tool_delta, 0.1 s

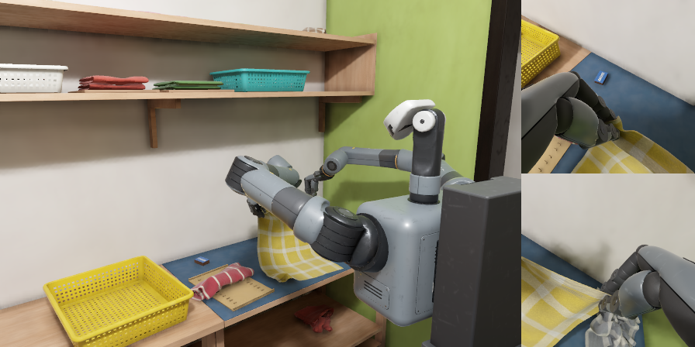R 208 427 1549, -8 99 15, -51 -17 84, 0, tips 15 42 124, 24 52 125, 6 51 126, -13 48 121. L -3 431 1394, 22 86 47, 96 -27 5, 0, tips 17 -39 125, 24 -51 125, 6 -50 126, -13 -47 121. Base. Camera 663, 0 20 98, 100 2 0

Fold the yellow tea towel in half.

R501513520499500500500t504519493i499488496m500494497r499500500 L507486519500501500500t502479492i499512495m500507496r499500500 B500500500
